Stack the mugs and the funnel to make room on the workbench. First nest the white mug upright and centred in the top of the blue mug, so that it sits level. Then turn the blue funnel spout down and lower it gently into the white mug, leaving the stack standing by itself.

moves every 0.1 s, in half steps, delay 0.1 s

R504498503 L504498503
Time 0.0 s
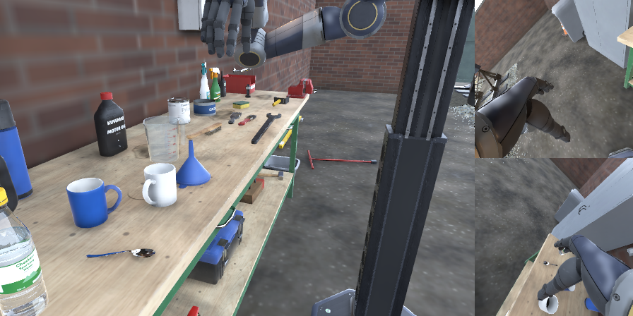C521 R498507410500600500468500405096t515488623i521606624m504606625r487607622l472604602e508509490 L581521352500600500532500595096t515512623i521394624m504394625r487393622l472396602e665485355

R499502504500504500500
R495510507498510500500
R487520512496518499500
R480528517496524499500
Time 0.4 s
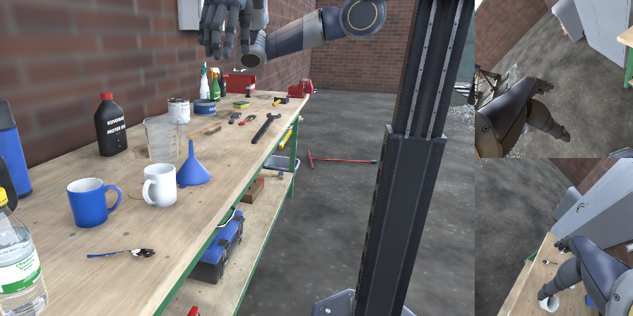C521 R497508410501600499463500407096t515488623i521606624m504606625r487607622l472604602e509510491 L581521352500600500532500595096t515512623i521394624m504394625r487393622l472396602e664485355

R474534519494530497500
R469538521494534497500
R467542522494536497500
R469542522494538499500e527534519
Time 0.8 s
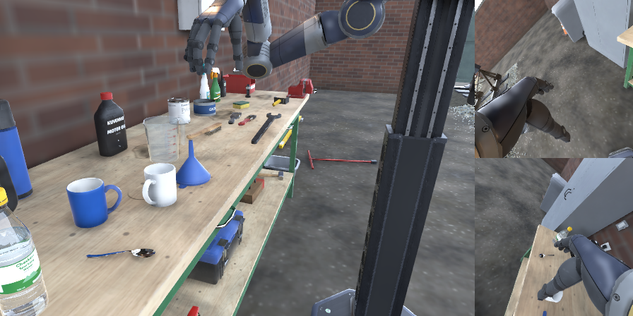C521 R490516414502600495442498418096t515488623i521606624m504606625r487607622l472604602e513517495 L581521352500600500532500595096t515512623i521394624m504394625r487393622l472396602e664485355

R469542522492538498500e528534514
R469542522492536498500e529550496 L504500501
R467542522494536497500e528558483
R467542522494538497500e528560473
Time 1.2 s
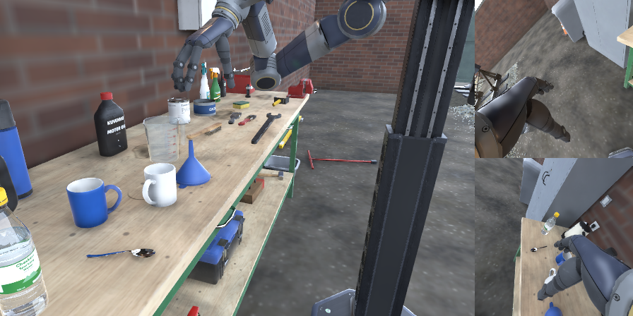C521 R483526418502599489422495438096t515488623i521606624m504606625r487607622l472604602e520526497 L581521352500600500532500595096t515512623i521394624m504394625r487393622l472396602e665485355

R467542522494538497500e531562465
R469542522494536499500e534558464
R469542522494536499500e533550466
R469542522494538497500e531544465
